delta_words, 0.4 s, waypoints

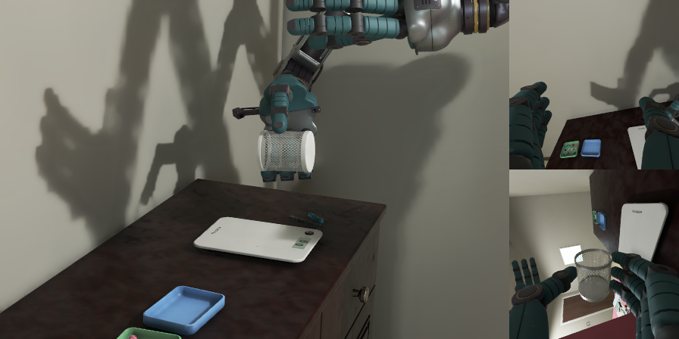R 67 449 1634, -9 23 -97, 15 97 21, 72, tips 0 -52 232, 37 49 235, 0 49 235, -37 48 235. L 100 171 1390, -98 14 17, 21 37 90, 202, tips 0 120 232, 37 -117 234, 0 -117 234, -37 -117 234. Camera 626, 1 29 96, 100 -3 0

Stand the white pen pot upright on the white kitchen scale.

R left 31 down 24 near 33 tipaway 5 ccw 4 tipleft 40 close 15t500512498i500493499m500492499r500494499 L right 0 tipaway 0
